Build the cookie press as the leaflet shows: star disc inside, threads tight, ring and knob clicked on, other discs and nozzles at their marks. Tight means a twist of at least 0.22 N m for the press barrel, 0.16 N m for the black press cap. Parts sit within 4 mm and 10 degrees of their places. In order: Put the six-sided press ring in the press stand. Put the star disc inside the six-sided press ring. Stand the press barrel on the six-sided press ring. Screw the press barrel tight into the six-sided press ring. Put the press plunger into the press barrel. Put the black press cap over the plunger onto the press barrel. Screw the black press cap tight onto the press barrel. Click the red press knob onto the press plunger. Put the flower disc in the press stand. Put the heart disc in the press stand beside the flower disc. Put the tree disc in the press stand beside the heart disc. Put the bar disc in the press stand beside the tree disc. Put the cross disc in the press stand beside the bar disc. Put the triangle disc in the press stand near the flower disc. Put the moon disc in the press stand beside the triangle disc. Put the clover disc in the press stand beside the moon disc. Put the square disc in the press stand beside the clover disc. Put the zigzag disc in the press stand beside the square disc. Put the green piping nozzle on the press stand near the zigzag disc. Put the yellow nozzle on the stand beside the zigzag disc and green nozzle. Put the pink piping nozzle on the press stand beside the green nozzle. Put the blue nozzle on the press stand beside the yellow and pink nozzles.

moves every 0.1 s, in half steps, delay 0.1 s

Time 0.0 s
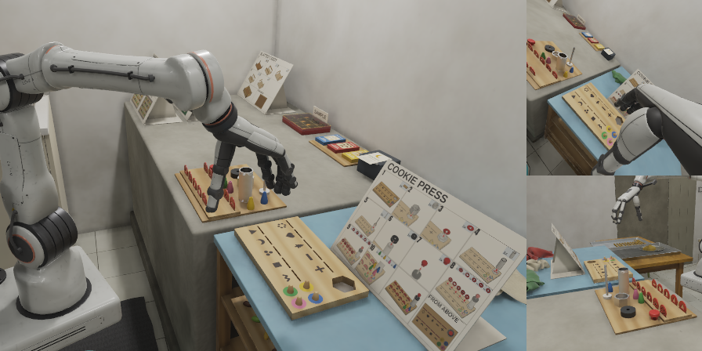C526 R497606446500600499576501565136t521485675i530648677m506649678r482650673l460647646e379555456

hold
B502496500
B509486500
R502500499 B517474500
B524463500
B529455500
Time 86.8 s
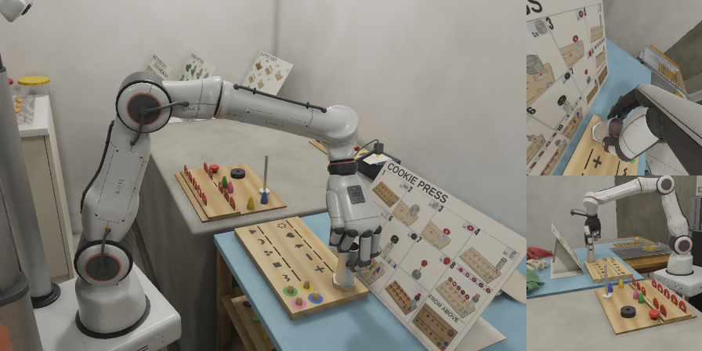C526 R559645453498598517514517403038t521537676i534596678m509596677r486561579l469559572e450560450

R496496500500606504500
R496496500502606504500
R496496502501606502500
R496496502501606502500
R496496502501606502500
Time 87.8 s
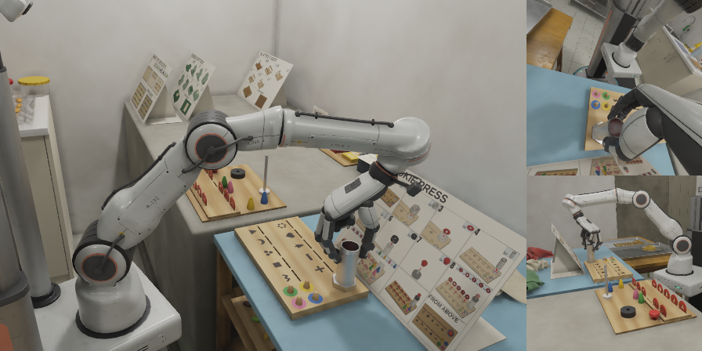C526 R559645453516599495404517521038t521537676i534596678m509596678r486561579l469559572e478576447

R498496501502550499500
R498496501501528497500
R497496499
hold
hold
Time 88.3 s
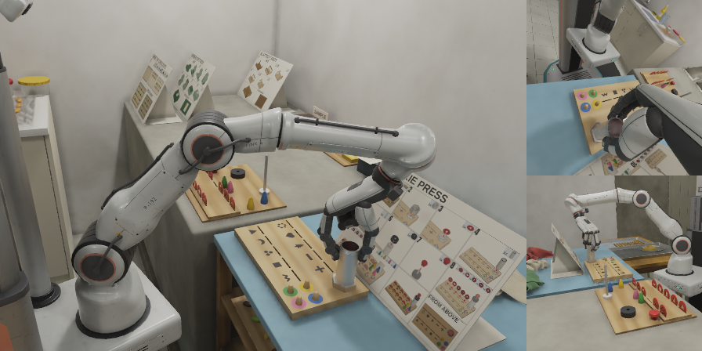C526 R559645453515598491412517544038t522537676i534596678m509596678r486561579l469559572e478576445

R497496497502496499500t502512497i499493498m500494498
R497496497502490499500t500502500i500499500m500499500
R498496496500486500500t500499500i500501500m500501500
R499496498500478500500t500499500i500501500m500502500
R497498499500462500500t500498500i500502500m500502500
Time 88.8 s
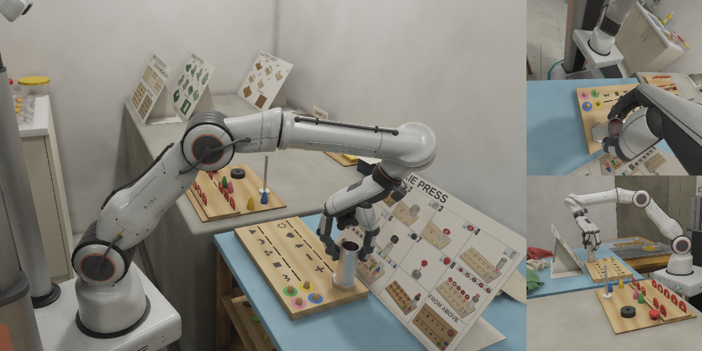C526 R559645453516599494407517534042t522535676i534598678m509598678r486561579l469559572e478576446

R497498497499442498500t500498500i500502500m500502500
R498498496497424499500t500492500i500507500m500507500r500498503l500499502
R499498498498410501500i500507500m500509500r500499505l500499505
R499500498498400501500t500495500m500506500r500495507l501496506
R498498496498394501500m500501500r500498508l501498507
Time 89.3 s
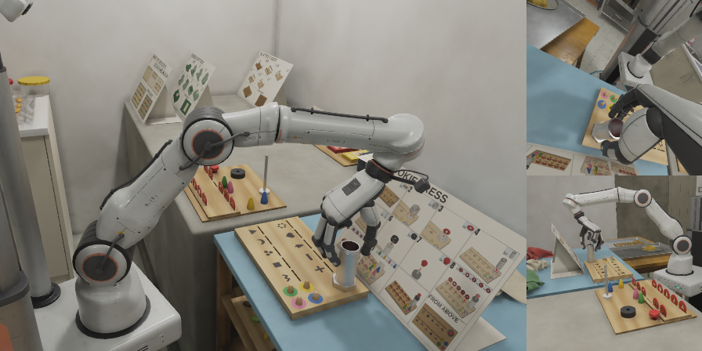C526 R559645453516598507409518462058t522527676i534606678m509607678r486559585l469557577e475573451

R499496498498394501500r500500506l500500505
R499498498497394499500r500501505l501500505
R500498500497394499500
R500496500499394498500r500500503l501500502
R502496499499394498500r500499502l500500501
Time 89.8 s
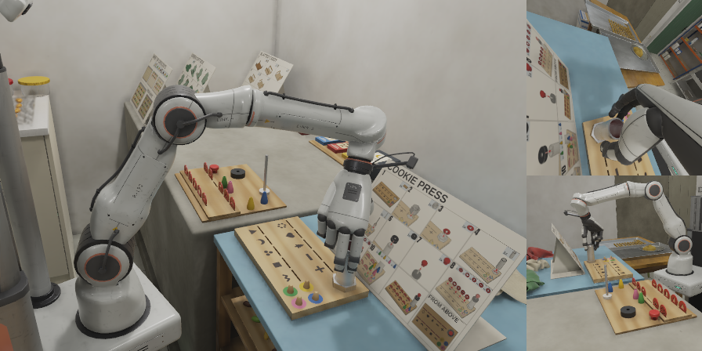C526 R559645453501598518485518403058t522527676i534606678m509606678r486558592l470555584e458564452

R501496502499394498500
R500496504501394497500
R499496503500394496500
R501496502500404496500
R499496503502414495500
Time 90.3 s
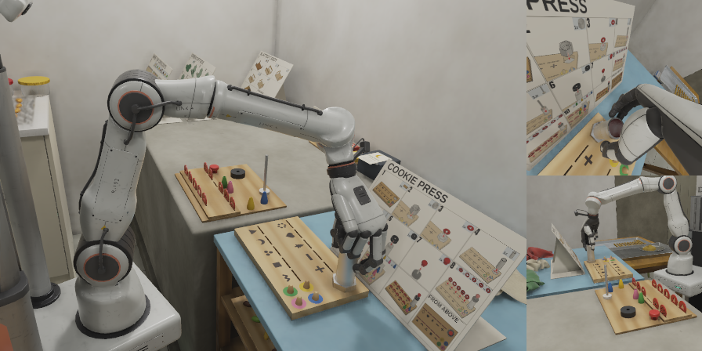C526 R559645453485598511573519434058t522527676i534606678m509606678r486557594l470555584e441557447

R499498503503422497500
R498498501503428497500
R501498502503434497500
R498498501503436497500
R498498501501438497500
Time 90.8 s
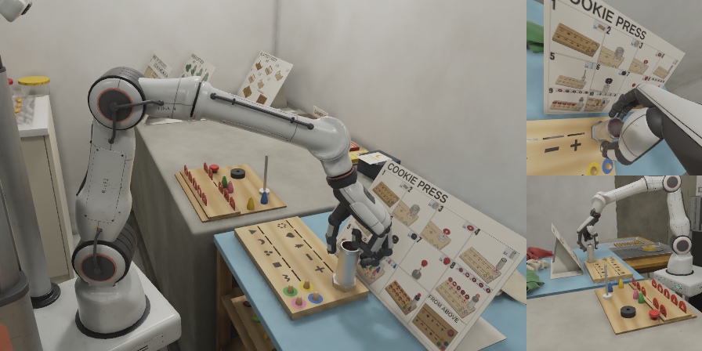C526 R559645453481598500598519495058t522527676i534606678m509606678r486557594l470555584e437556444

R498498501502438499500
R499498503504438498500
R499500503504436498500
R497498503503434501500
R496500502503432501500
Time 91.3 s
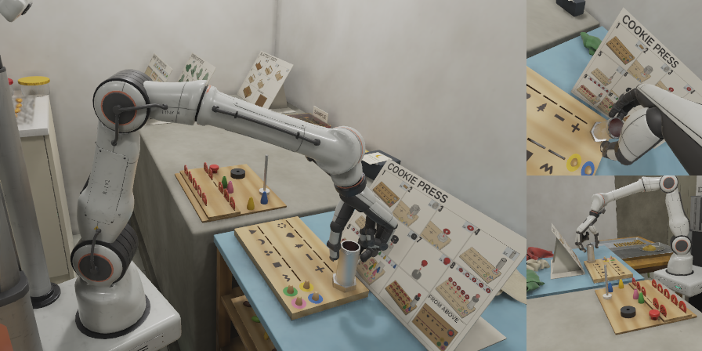C526 R559645453485598489583519553058t522527676i534606678m509606678r486557594l470555584e442557443

R498500501503432501500
R496500502503426501500
R496500502503422501500
R496498502501418502500
R496498502502414504500
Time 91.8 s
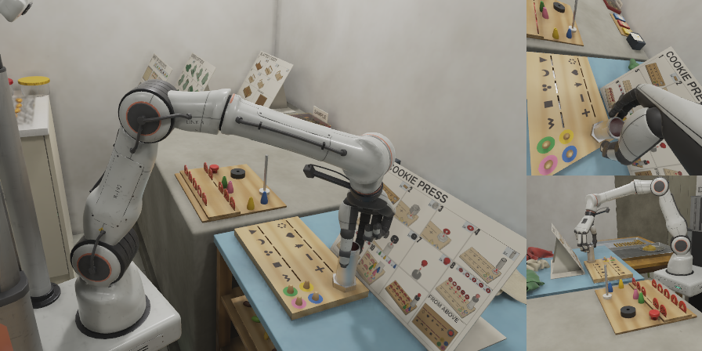C526 R559645453496598482528519594058t522527676i534606678m509606678r486557594l470555584e455562440

R496500502502410504500
R496500502500412504500
R496500500500416504500
R497500499500430504500
R498500501500450504500
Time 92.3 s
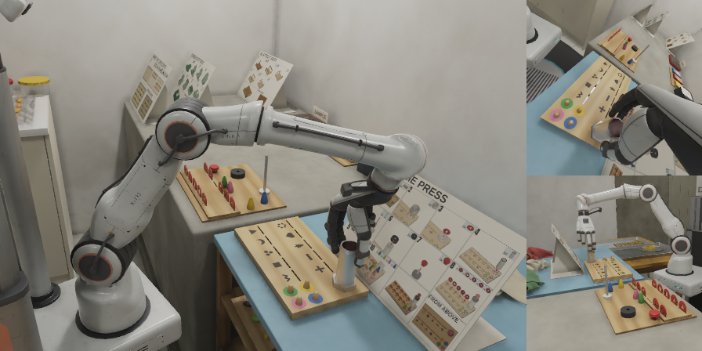C526 R559645453510598485452518586058t522527676i534606678m509606678r486557594l470555584e470570441

R499500503500472504500
R498500501
hold
R498498501498500501500
hold
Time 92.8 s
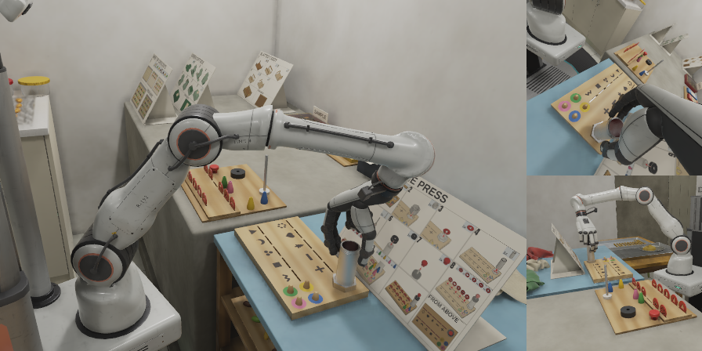C526 R559645453510598485441518579058t522527676i534606678m509606678r486557594l470555584e473572442

Rt500501500i500499500m500499500
R496498500500502500500t500505500i500495500m500495500
R496498500500506500500m500495500
R497498499500508500500t499504500i500495500m500495500
R500498500500508500500t499504500i500495500m500495500
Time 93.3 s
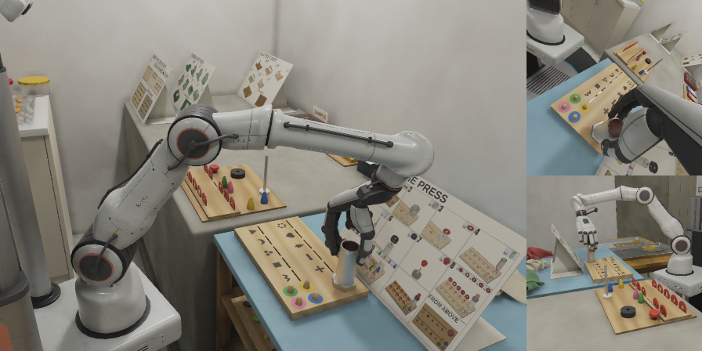C526 R559645453509598485444518581048t522532676i534601678m509601678r486557594l470555584e472571442

R498498501500512500500i500495500m500495500
R498498501500516500500t500504500i500495500m500495500
R499498498499534498500t500504500i499500500m500500499
R499500498501556497500t501506499i499497499m500497499r500500499
R500498500501574497500t502515497i499492498m500492497r500500496l501501497
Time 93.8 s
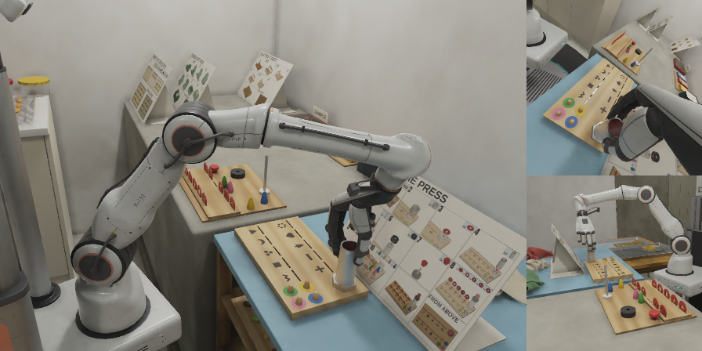C526 R559646453504598482469518593041t521536677i534597678m509598678r486557594l470555584e468569441

R500498500501584497500t503523494i498486497m499486496l501501496
R502498499501588497500t503523494i498487497r500500496
R501496497500588496500t503525493i498486497m500486496r500500496l501501496
R501496497500586496500t502525493m500487496r500500496
R499496498498580496500r500501496l500501497
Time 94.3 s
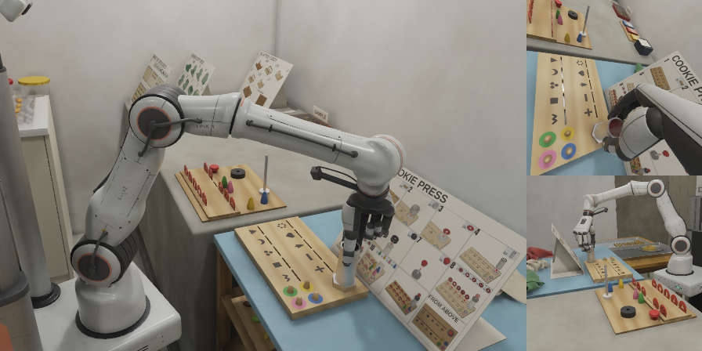C526 R559646453489598484546519587037t521537676i534595678m509596678r486557587l470557578e453561441

R499498498498576496500r500501496l500500497
R498498496498572496500
R498496496497570497500r499501496l500501497
R498496496497566497500
R498496496497562497500
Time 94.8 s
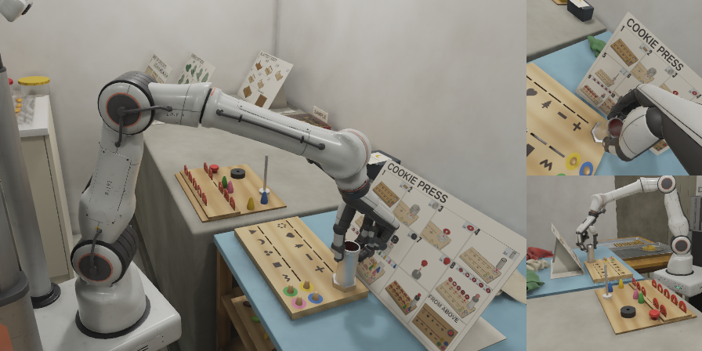C526 R559646453483598494591518537037t521537676i534595678m509596678r486558581l469558574e440557443

R498496496497562499500r500502498l500501498
R498496496497564499500
R497496497496564502500
R497496497496564502500r499502499
R497496497498566501500
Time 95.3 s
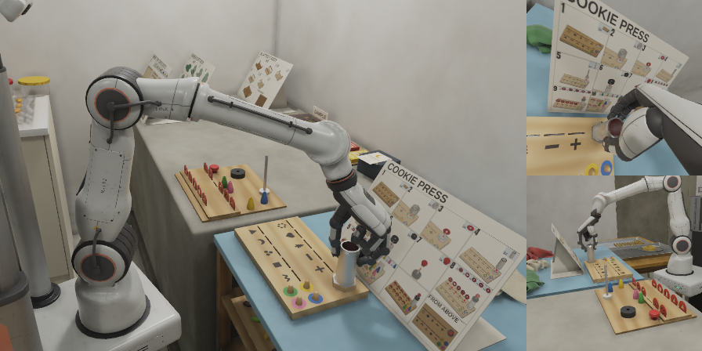C526 R559646453483598505596518478037t521537676i534595678m509596678r486560579l469559572e436556445

R497496497498568501500
R497496497497574503500
R497496497497584503500
R497496497499594503500
R495496498500598504500
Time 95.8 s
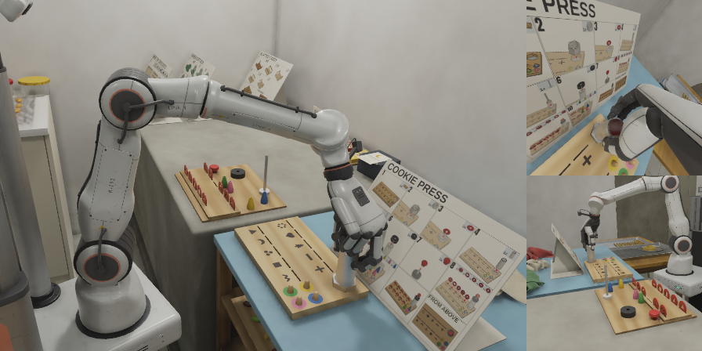C526 R559646453491599515554517417037t521537676i534595678m509596678r485561579l469559572e442558448

R495496498500602504500
R495496498500606504500
R496496500502604504500
R496496500502604504500
R496496502502604504500
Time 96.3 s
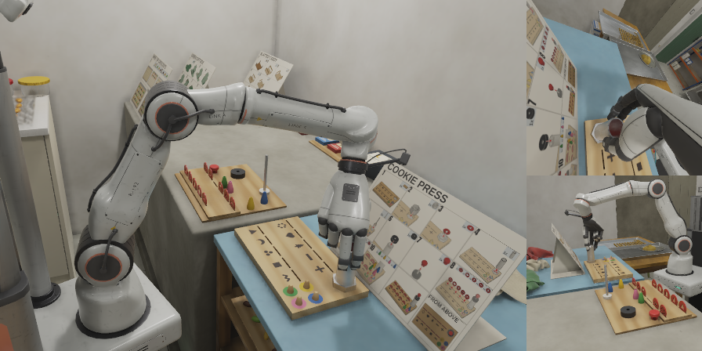C526 R559646453508599515459517410037t520537676i534595678m509596678r485561579l469559572e462566453

R495496502503604503500
R495496502505606502500
R494496505505606502500t511525494i498489497m499485495
R497498503504604500500t516525494i497488496
R501498502504598500500t519524494m500488496
